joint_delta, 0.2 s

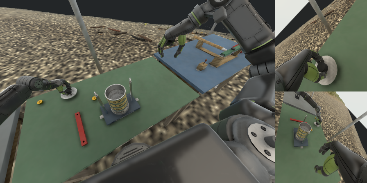R joints 92 75 -61 101 115 -87 -25, 416 -323 1054, 0 0 -100, 53 85 0, 47, tips 15 16 124, 24 78 125, 7 77 126, -10 40 66, -22 39 60. L joints 71 43 -77 68 71 -47 10, 646 277 782, 0 0 -100, -96 28 0, 30, tips 15 -25 124, 24 -69 126, 7 -70 125, -10 -40 62, -21 -39 56. Torso joints 330. Base. Head -22 52. Camera 93 -29 1291, 57 -23 -79, -38 -93 0

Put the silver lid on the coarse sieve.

R499502500502500502500499t500501500i500499500m500499500r500500499l501500499 L537522506571487445551485t501488497i499506499m499505498r500500498l500500498 B500500500 E501500
